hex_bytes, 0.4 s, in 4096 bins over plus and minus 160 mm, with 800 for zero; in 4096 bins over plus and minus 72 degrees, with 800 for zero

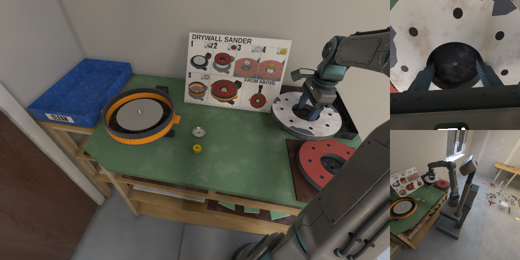R 387 459 487, -1 100 0, 5 0 100, 74. Base. Head 8 48. Camera 592, 0 75 66, 100 0 0

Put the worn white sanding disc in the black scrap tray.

464ABD8A87FB7FD8002E9800800800800800
